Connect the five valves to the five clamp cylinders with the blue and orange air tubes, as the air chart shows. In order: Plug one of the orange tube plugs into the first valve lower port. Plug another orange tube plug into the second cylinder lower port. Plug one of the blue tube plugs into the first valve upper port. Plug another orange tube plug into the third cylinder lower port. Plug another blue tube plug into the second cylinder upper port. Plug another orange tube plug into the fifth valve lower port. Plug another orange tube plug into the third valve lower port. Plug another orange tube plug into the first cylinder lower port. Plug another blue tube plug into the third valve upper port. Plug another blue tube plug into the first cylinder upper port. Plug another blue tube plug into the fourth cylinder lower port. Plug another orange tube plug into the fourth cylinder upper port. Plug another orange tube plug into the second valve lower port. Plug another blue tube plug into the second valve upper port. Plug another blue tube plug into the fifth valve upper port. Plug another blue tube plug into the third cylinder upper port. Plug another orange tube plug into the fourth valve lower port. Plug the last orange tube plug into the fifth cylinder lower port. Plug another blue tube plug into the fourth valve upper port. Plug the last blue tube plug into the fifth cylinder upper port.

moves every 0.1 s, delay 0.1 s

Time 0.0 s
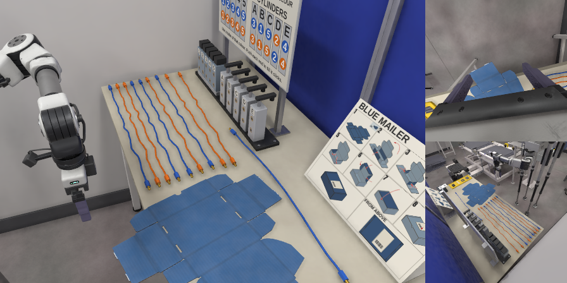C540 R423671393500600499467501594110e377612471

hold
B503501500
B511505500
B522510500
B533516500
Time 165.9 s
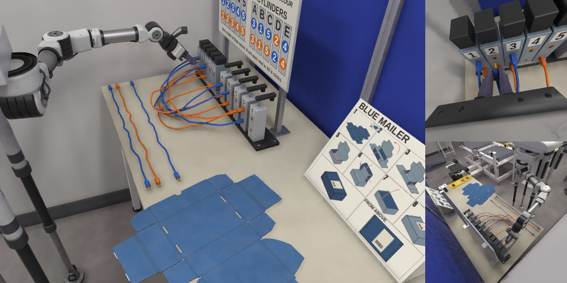C540 R482688608565570528540500408014e366640547

hold
hold
hold
hold
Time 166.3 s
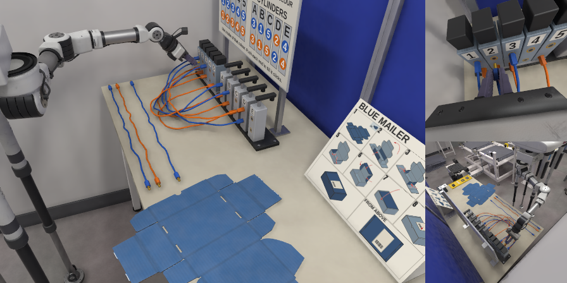C540 R483689608566570527538500408014e366641547

hold
hold
R505500502
R509500503500499500500
R510500503
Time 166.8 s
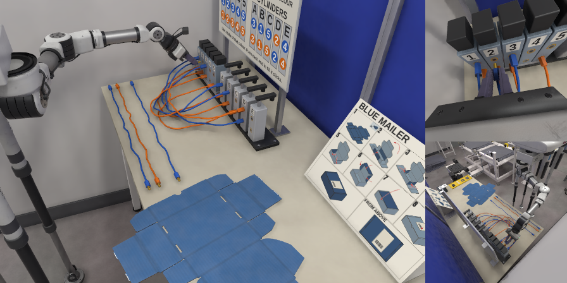C540 R484689609566570527538500408014e367641547

R508500504
R507500504
R508499503
R509499504
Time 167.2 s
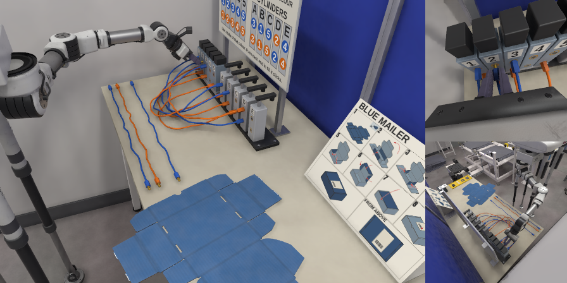C540 R487689610565571527539500408014e372641547

R510499504
R509499504
R508499504
R507499503
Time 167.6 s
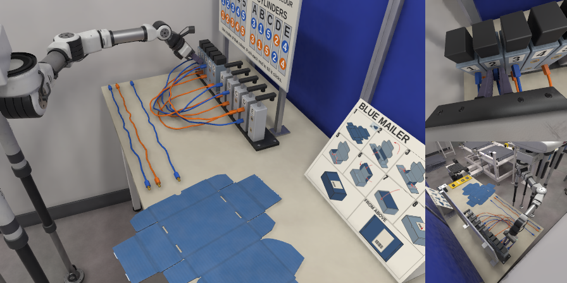C540 R489689611564572527539500408014e375641547

R506499502
R503499501
R499499500
R499499499
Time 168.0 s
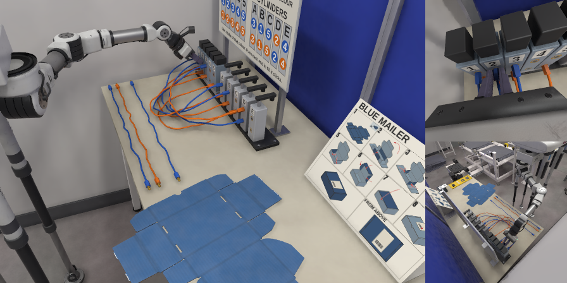C540 R489689611565571527539500408014e375641547

R499499499
hold
hold
R499499499500500500515
R499499499500500500508
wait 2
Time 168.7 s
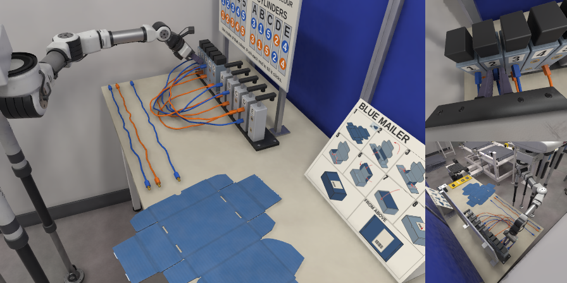C540 R489689611565570528540500408014e374641547

hold
hold
hold
hold
R493493498500496500500
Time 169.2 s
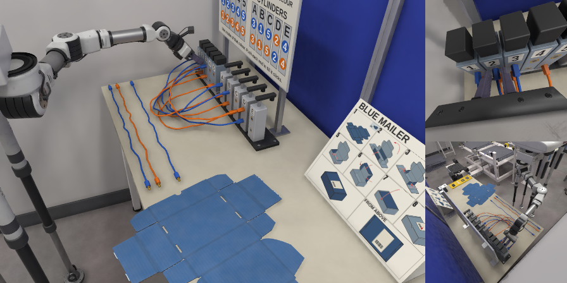C540 R489689610565570528540500408022e374641547

R485486496500492500500
R475481494500487500500
R469483492500483500500
R465491493500482500500
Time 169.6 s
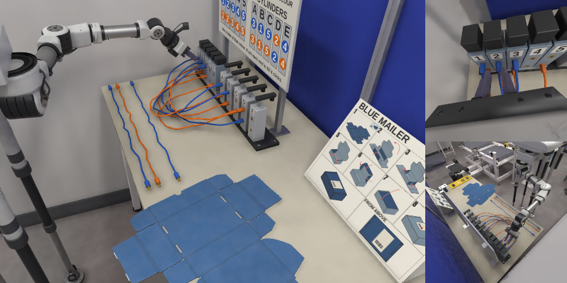C540 R481683609561570538553500415022e366635547

R464499495500481501500
R463506496499481501500
R462509496499481500500
R461511496500481500500
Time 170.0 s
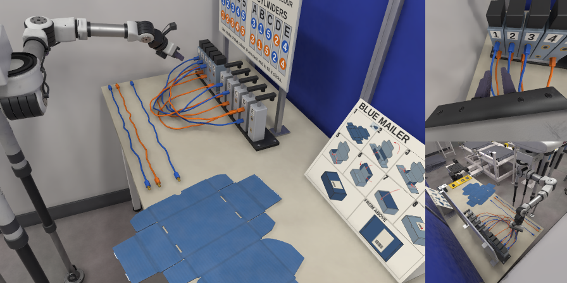C540 R465683606547571552574500433022e355627545

R462511495500481500500
R462511495500481500500e483499495
R461511496500480500500
R461511495500480500500
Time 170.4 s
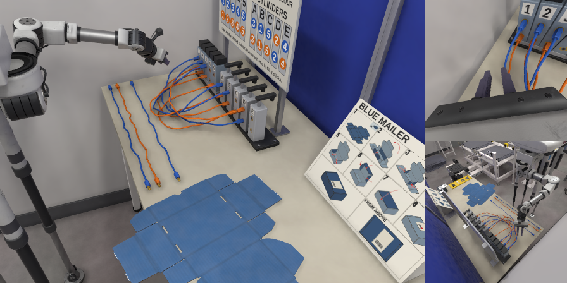C540 R449687604531570564590500456022e346627542

R462511495499481501500
R462511495499481501500
R461511494500481500500
R462511494500481500500
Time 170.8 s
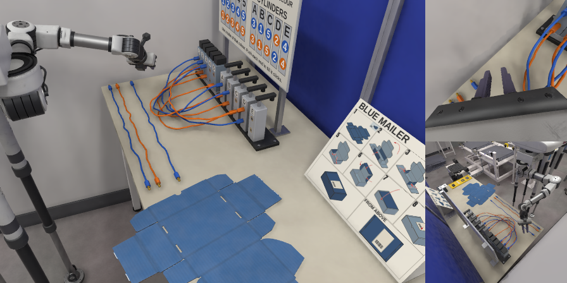C540 R432691602512571570599500484022e340629541

R464511494500481501500
R470514495500481501500
R478518496500481500500
R486521498500481500500
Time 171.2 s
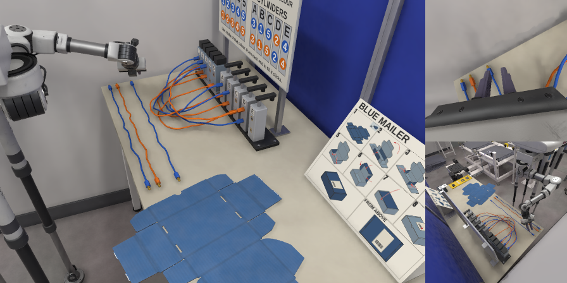C540 R417697600492571570599500512022e336632539

R492523499500482500500e520514509
R496519499500485500500
R498514499500489501500
R499507499
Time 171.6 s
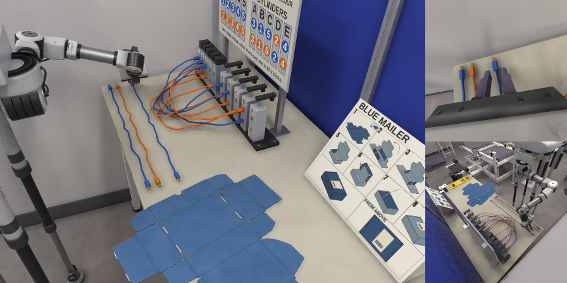C540 R414706599475571566593500536022e343638542

hold
hold
hold
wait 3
R497504508500500499500
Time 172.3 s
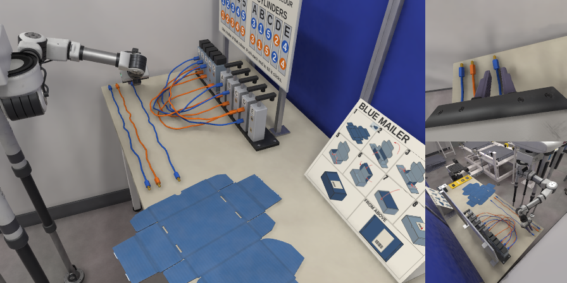C540 R414707599473571565593500538022e345639543

R494507515
R493510517
R494511515
R496511510500500500500
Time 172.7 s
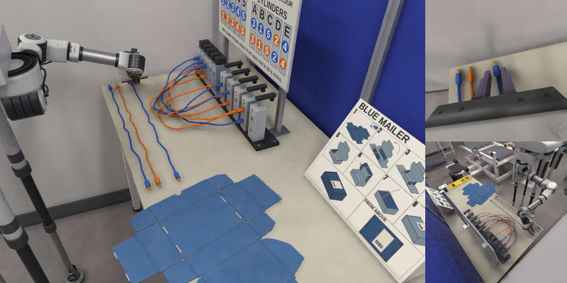C540 R412710605473571565592500538022e344641543

R498509505
R499506502
R500502500
hold
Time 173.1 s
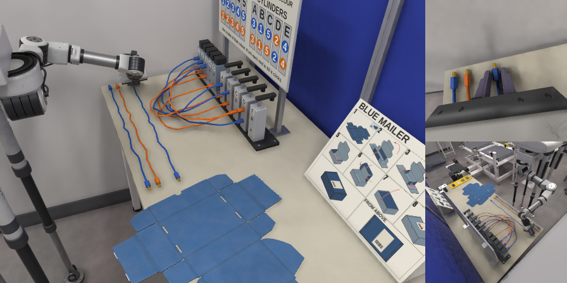C540 R411714607473571565592500538022e345643543

hold
R500500500500500500478
hold
hold
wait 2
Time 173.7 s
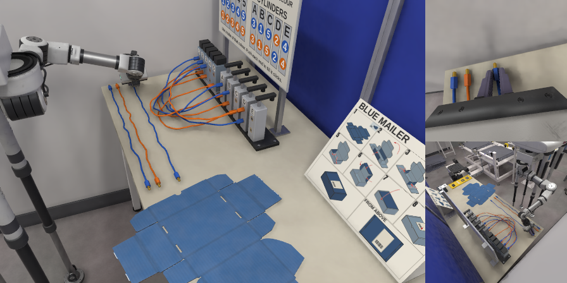C540 R411713607473571565592500538015e345643543

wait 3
R500489500500502500500
R501475500500504500500
R501461500499507500500
R503453500500510500500
